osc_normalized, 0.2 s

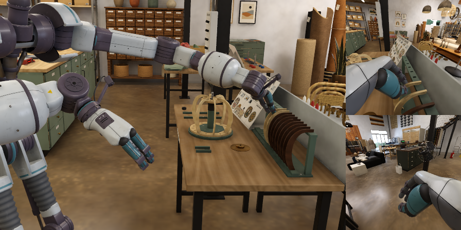R 661 -153 1063, 36 44 -82, 83 -56 6, 14, tips 21 41 153, 34 75 155, 9 75 155. L 818 740 1000, 45 38 -81, 54 -84 -9, 0, tips 21 -47 154, 30 -68 154, 6 -68 153. Base. Camera 1112 -870 1437, -43 85 -29, 89 46 2

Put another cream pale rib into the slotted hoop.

[0.000, 0.000, 0.000, 0.000, 0.000, 0.000, 0.78, 0.000, 0.000, 0.000, 0.000, 0.000, 0.000, 0.000, 0.000, 0.000, 0.000, -0.001, 0.027, 0.000, 0.000, 0.000, 1.00, 0.000, 0.000, 0.000, 0.000, 0.000, 0.000, 0.000, 0.000, 0.000, 0.000, 0.000, 0.000]
